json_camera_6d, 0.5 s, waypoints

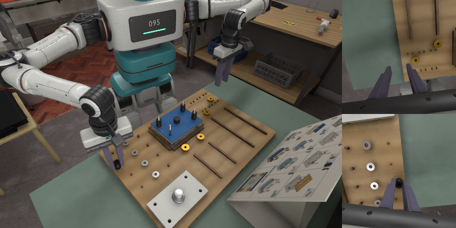R -175 157 661, -1 73 69, -89 32 -34, 19. L 221 -145 902, -1 72 69, -74 46 -50, 42. Base. Camera 619, 1 -72 -69
{"right": {"position": [-0.175, 0.157, 0.661], "rotation": [0.466, 0.611, -0.640, -0.885, 0.316, -0.342], "gripper": 0.019}, "left": {"position": [0.221, -0.145, 0.902], "rotation": [0.676, 0.515, -0.528, -0.737, 0.460, -0.495], "gripper": 0.042}, "base": [0.000, 0.000, 0.000]}

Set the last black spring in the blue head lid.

{"right": {"position": [-0.160, 0.116, 0.635], "rotation": [0.465, 0.612, -0.640, -0.885, 0.316, -0.342], "gripper": 0.015}, "left": {"position": [0.221, -0.145, 0.902], "rotation": [0.676, 0.515, -0.528, -0.737, 0.460, -0.495], "gripper": 0.042}, "base": [0.000, 0.000, 0.000]}
